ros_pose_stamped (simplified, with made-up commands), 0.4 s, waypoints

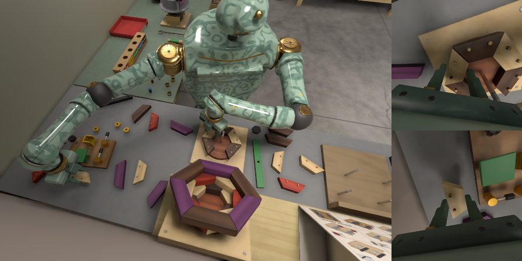R 516 -622 82, 0 -1 -100, -98 19 0, 36. L 354 -85 68, 0 -1 -100, 74 67 -1, 45. Base. Camera 759 -179 790, -50 3 -87, 7 100 -1
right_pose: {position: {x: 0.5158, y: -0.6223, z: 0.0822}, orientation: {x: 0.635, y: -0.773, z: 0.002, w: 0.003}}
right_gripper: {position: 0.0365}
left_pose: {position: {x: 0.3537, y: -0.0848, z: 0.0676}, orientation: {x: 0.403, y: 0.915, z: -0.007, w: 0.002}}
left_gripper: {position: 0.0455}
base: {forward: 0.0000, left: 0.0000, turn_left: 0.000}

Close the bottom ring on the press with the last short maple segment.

right_pose: {position: {x: 0.4864, y: -0.5413, z: 0.1314}, orientation: {x: 0.629, y: -0.777, z: 0.002, w: 0.004}}
right_gripper: {position: 0.0007}
left_pose: {position: {x: 0.3539, y: -0.0847, z: 0.0974}, orientation: {x: 0.403, y: 0.915, z: -0.007, w: 0.003}}
